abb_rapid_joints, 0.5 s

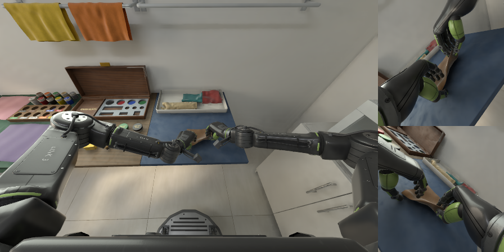R joints 75 50 -106 111 15 -34 81, 499 -109 849, 19 22 -96, 88 40 27, 2, tips 16 41 122, 21 59 125, 4 58 124, -13 55 121, -28 56 109. L joints 78 24 -117 109 4 -57 104, 471 -15 822, 25 -17 -95, -88 37 -30, 34, tips 15 -22 124, 21 -71 125, 4 -71 126, -12 -72 121, -27 -73 109. Torso joints 424. Base. Head 0 49. Camera 101 -1 1390, 66 0 -75, 0 -100 0
T_ROB_R: MoveAbsJ [75.0,49.5,-105.8,111.0,15.2,-34.0,80.8], vmax, fine, tool0;
T_ROB_R: g_MoveTo 2.0;
T_ROB_R: Set_thumb [16.0,41.5,121.9];
T_ROB_R: Set_index [21.1,58.7,125.0];
T_ROB_R: Set_middle [3.9,58.1,124.2];
T_ROB_R: Set_ring [-12.7,54.9,121.5];
T_ROB_R: Set_little [-27.7,56.5,109.3];
T_ROB_L: MoveAbsJ [77.9,24.0,-117.4,108.9,3.8,-57.2,104.2], vmax, fine, tool0;
T_ROB_L: g_MoveTo 33.8;
T_ROB_L: Set_thumb [14.7,-22.5,124.3];
T_ROB_L: Set_index [21.1,-71.5,125.3];
T_ROB_L: Set_middle [3.9,-71.1,125.5];
T_ROB_L: Set_ring [-12.5,-72.0,121.3];
T_ROB_L: Set_little [-27.0,-73.5,109.4];
Set_torso [423.8];
Set_base [0.0,0.0,0.0];
Set_head [0.1,48.7];

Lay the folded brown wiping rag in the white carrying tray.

T_ROB_R: MoveAbsJ [74.9,49.6,-105.7,111.0,15.1,-33.9,80.8], vmax, fine, tool0;
T_ROB_R: g_MoveTo 0.1;
T_ROB_R: Set_thumb [16.2,47.9,120.0];
T_ROB_R: Set_index [20.7,52.0,122.8];
T_ROB_R: Set_middle [4.1,57.4,123.5];
T_ROB_R: Set_ring [-12.7,54.8,121.5];
T_ROB_R: Set_little [-27.8,57.2,109.3];
T_ROB_L: MoveAbsJ [77.7,23.4,-117.0,106.9,4.3,-55.9,103.8], vmax, fine, tool0;
T_ROB_L: g_MoveTo 13.0;
T_ROB_L: Set_thumb [16.6,-38.2,121.1];
T_ROB_L: Set_index [21.1,-63.1,124.3];
T_ROB_L: Set_middle [3.9,-64.9,124.3];
T_ROB_L: Set_ring [-12.5,-65.1,121.3];
T_ROB_L: Set_little [-28.0,-67.5,109.4];
Set_base [0.1,-0.1,0.0];
